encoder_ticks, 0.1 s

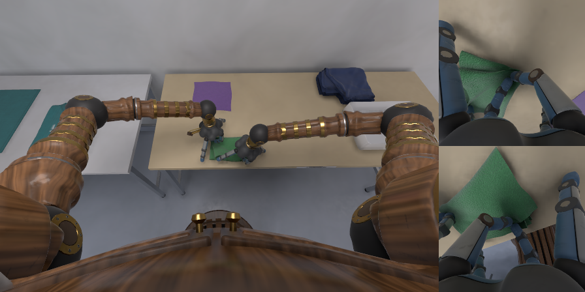R joints 50 72 -129 118 45 -60 -106, 500 -138 832, 14 12 -98, -97 -19 -16, 0, tips 0 -11 176, 128 0 172, 0 9 175, -131 0 170. L joints 28 67 -113 94 63 -66 -42, 602 14 827, 4 -8 -100, 47 88 -5, 1, tips 0 9 177, 136 0 165, 0 -12 177, -136 0 165. Torso joints 479. Base. Camera 102 -3 1704, 47 -1 -89, -3 -100 0
2613,2864,581,3391,2556,1368,847,0,0,-11,176,128,0,172,0,9,175,-131,0,170,2367,2810,759,3119,2760,1301,1574,1,0,9,177,136,0,165,0,-12,177,-136,0,165,479,0,0,2048

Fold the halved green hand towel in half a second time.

2624,2871,575,3393,2558,1376,840,0,0,-5,173,129,0,171,1,1,170,-127,0,173,2366,2809,759,3117,2760,1302,1573,7,0,12,178,140,0,162,0,-14,177,-140,0,162,479,0,0,2048
